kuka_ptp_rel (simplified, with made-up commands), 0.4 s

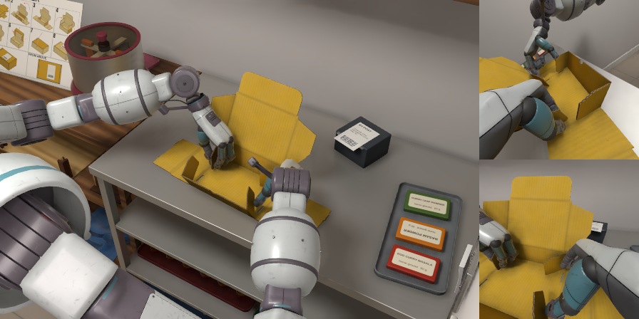R joints 45 45 -27 107 54 -57 39, 713 -201 47, -1 50 -86, 100 4 1, 57, tips 21 5 153, 22 110 155, 9 54 92. L joints 72 26 -51 85 77 -76 -44, 729 9 23, -2 3 -100, -6 100 3, 0, tips 22 -49 152, 26 -66 154, 6 -65 152. Torso joints 473. Base. Camera -144 -808 1085, 58 48 -66, 63 -78 -2

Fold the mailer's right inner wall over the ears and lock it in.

R: PTP_REL {A1 1.27, A2 5.21, A3 1.79, A4 -3.47, A5 10.55, A6 -0.23, A7 -10.92}
R: GRIP(61.1)
R: SET_index({index_x -0.1, index_y 0.1, index_z 0.2})
R: SET_middle({middle_x 0.0, middle_y -0.1, middle_z 0.9})
L: PTP_REL {A1 0.00, A2 -0.02, A3 0.01, A4 -0.13, A5 0.04, A6 0.01, A7 -0.10}
